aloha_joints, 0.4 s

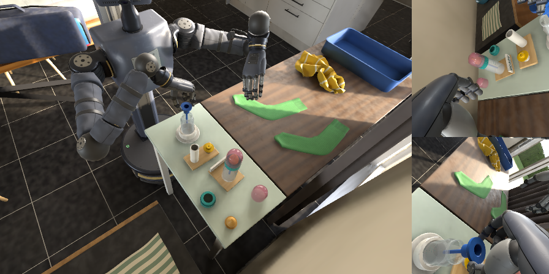R joints 80 24 -52 128 75 -91 11, 392 7 189, 31 -5 -95, 19 98 1, 24, tips 14 20 124, 15 73 125, 6 45 63, -10 42 56, -22 41 51. L joints 76 48 -33 108 83 -97 -17, 520 224 252, 30 16 -94, -47 88 0, 73, tips 15 -3 124, 21 -90 126, 4 -91 125, -12 -91 122, -28 -93 108. Torso joints 551. Base. Camera 868 -313 825, -41 38 -83, 62 78 5
[1.333, 0.832, -0.584, 1.892, 1.440, -1.696, -0.297, 0.76, 0.015, -0.003, 0.124, 0.021, -0.090, 0.126, 0.004, -0.091, 0.125, -0.012, -0.091, 0.122, -0.028, -0.093, 0.108, 1.396, 0.421, -0.912, 2.241, 1.303, -1.597, 0.197, 0.25, 0.014, 0.020, 0.124, 0.015, 0.073, 0.125, 0.006, 0.045, 0.063, -0.010, 0.042, 0.056, -0.022, 0.041, 0.051, 0.551, 0.000, 0.000, 0.000]

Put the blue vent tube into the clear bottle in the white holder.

[1.333, 0.833, -0.584, 1.892, 1.440, -1.696, -0.297, 0.76, 0.015, -0.003, 0.124, 0.021, -0.090, 0.126, 0.004, -0.091, 0.125, -0.013, -0.091, 0.122, -0.028, -0.093, 0.107, 1.303, 0.453, -0.974, 2.290, 1.199, -1.543, 0.186, 0.09, 0.016, 0.033, 0.122, 0.016, 0.060, 0.123, 0.006, 0.045, 0.063, -0.010, 0.041, 0.057, -0.022, 0.041, 0.051, 0.551, 0.000, 0.000, 0.000]
